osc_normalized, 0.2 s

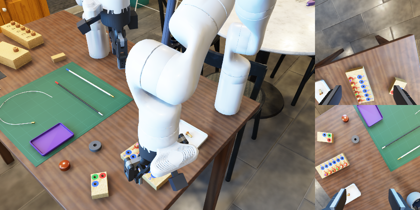R 361 88 1093, 0 -3 -100, -61 -79 2, 68. L 544 343 976, -11 -11 -99, 89 -46 -4, 80. Camera 843 554 1507, -61 -42 -67, -57 82 0

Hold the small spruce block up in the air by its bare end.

[-0.005, 0.040, -0.024, 0.004, 0.003, -0.129, -0.47, 0.037, -0.105, -0.056, -0.071, -0.020, -0.390, -0.81]
